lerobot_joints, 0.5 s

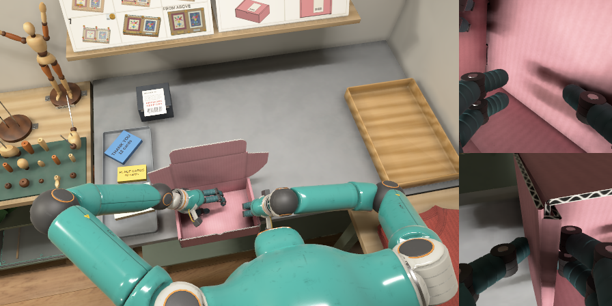R joints 51 30 -63 123 34 -93 0, 354 -5 822, 34 19 -92, 1 98 21, 4, tips 0 -12 143, 12 9 144, -12 9 147. L joints 90 64 -117 113 116 -10 -46, 395 116 817, 11 -62 -78, -14 77 -63, 47, tips 0 33 145, 12 -31 146, -12 -31 147. Torso joints 482. Base. Camera -94 170 1944, 51 -11 -85, -20 -98 1
{"right_j1.pos": 51.0, "right_j2.pos": 30.4, "right_j3.pos": -62.9, "right_j4.pos": 123.2, "right_j5.pos": 33.6, "right_j6.pos": -92.7, "right_j7.pos": -0.1, "right_grip.pos": 3, "right_thumb_x.pos": 0.0, "right_thumb_y.pos": -11.7, "right_thumb_z.pos": 142.8, "right_index_x.pos": 11.5, "right_index_y.pos": 8.6, "right_index_z.pos": 144.0, "right_middle_x.pos": -11.5, "right_middle_y.pos": 9.2, "right_middle_z.pos": 146.7, "left_j1.pos": 90.2, "left_j2.pos": 64.2, "left_j3.pos": -117.4, "left_j4.pos": 112.6, "left_j5.pos": 116.1, "left_j6.pos": -9.6, "left_j7.pos": -45.8, "left_grip.pos": 37, "left_thumb_x.pos": 0.0, "left_thumb_y.pos": 32.6, "left_thumb_z.pos": 144.5, "left_index_x.pos": 11.5, "left_index_y.pos": -31.4, "left_index_z.pos": 146.4, "left_middle_x.pos": -11.5, "left_middle_y.pos": -31.4, "left_middle_z.pos": 146.7, "t1.pos": 482.2, "forward.pos": 0.0, "left.pos": 0.0, "turn_left.pos": 0.0}

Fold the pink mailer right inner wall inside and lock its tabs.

{"right_j1.pos": 51.1, "right_j2.pos": 30.4, "right_j3.pos": -62.8, "right_j4.pos": 123.5, "right_j5.pos": 33.7, "right_j6.pos": -92.9, "right_j7.pos": 0.1, "right_grip.pos": 0, "right_thumb_x.pos": 0.0, "right_thumb_y.pos": 10.3, "right_thumb_z.pos": 130.8, "right_index_x.pos": 11.5, "right_index_y.pos": -6.4, "right_index_z.pos": 137.0, "right_middle_x.pos": -11.5, "right_middle_y.pos": -13.8, "right_middle_z.pos": 134.7, "left_j1.pos": 87.5, "left_j2.pos": 68.9, "left_j3.pos": -109.5, "left_j4.pos": 115.2, "left_j5.pos": 118.5, "left_j6.pos": -13.9, "left_j7.pos": -48.4, "left_grip.pos": 63, "left_thumb_x.pos": 0.0, "left_thumb_y.pos": 58.6, "left_thumb_z.pos": 144.5, "left_index_x.pos": 11.5, "left_index_y.pos": -37.4, "left_index_z.pos": 146.4, "left_middle_x.pos": -11.5, "left_middle_y.pos": -37.4, "left_middle_z.pos": 146.7, "t1.pos": 482.1, "forward.pos": 0.0, "left.pos": 0.0, "turn_left.pos": 0.0}
